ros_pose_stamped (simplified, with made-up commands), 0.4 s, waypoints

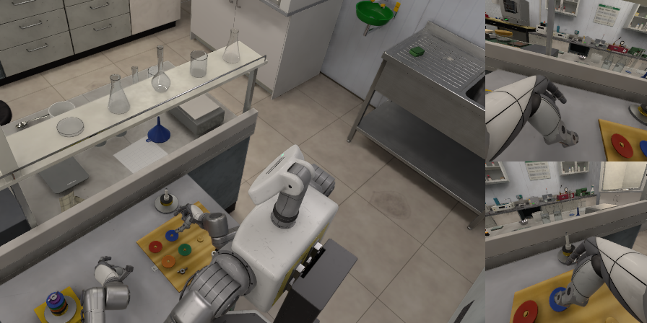R 497 -50 91, 46 47 -75, 72 -69 1, 41, tips 12 11 134, 16 91 135, 6 47 80, -11 44 71. L 520 232 99, 22 -68 -70, -95 -31 0, 45, tips 12 -9 134, 16 -93 136, 7 -47 81, -11 -43 72. Camera -155 612 1523, 35 -58 -74, -77 -63 13
right_pose: {position: {x: 0.4974, y: -0.0505, z: 0.0912}, orientation: {x: -0.860, y: -0.370, z: -0.325, w: 0.136}}
right_gripper: {position: 0.0414}
right_thumb: {thumb_x: 0.0121, thumb_y: 0.0112, thumb_z: 0.1343}
right_index: {index_x: 0.0164, index_y: 0.0909, index_z: 0.1355}
right_middle: {middle_x: 0.0063, middle_y: 0.0467, middle_z: 0.0801}
right_ring: {ring_x: -0.0106, ring_y: 0.0436, ring_z: 0.0709}
left_pose: {position: {x: 0.5196, y: 0.2319, z: 0.0987}, orientation: {x: 0.747, y: -0.542, z: 0.311, w: 0.226}}
left_gripper: {position: 0.0446}
left_thumb: {thumb_x: 0.0117, thumb_y: -0.0090, thumb_z: 0.1343}
left_index: {index_x: 0.0163, index_y: -0.0928, index_z: 0.1357}
left_middle: {middle_x: 0.0067, middle_y: -0.0469, middle_z: 0.0807}
left_ring: {ring_x: -0.0106, ring_y: -0.0434, ring_z: 0.0718}

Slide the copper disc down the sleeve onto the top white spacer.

right_pose: {position: {x: 0.4121, y: 0.0403, z: 0.0646}, orientation: {x: -0.853, y: -0.389, z: -0.316, w: 0.145}}
right_gripper: {position: 0.0417}
right_thumb: {thumb_x: 0.0123, thumb_y: 0.0115, thumb_z: 0.1343}
right_index: {index_x: 0.0161, index_y: 0.0904, index_z: 0.1355}
right_middle: {middle_x: 0.0062, middle_y: 0.0467, middle_z: 0.0802}
right_ring: {ring_x: -0.0106, ring_y: 0.0437, ring_z: 0.0702}
left_pose: {position: {x: 0.5196, y: 0.2321, z: 0.0986}, orientation: {x: 0.747, y: -0.542, z: 0.311, w: 0.226}}
left_gripper: {position: 0.0444}
left_thumb: {thumb_x: 0.0116, thumb_y: -0.0093, thumb_z: 0.1343}
left_middle: {middle_x: 0.0067, middle_y: -0.0469, middle_z: 0.0811}
left_ring: {ring_x: -0.0108, ring_y: -0.0434, ring_z: 0.0721}
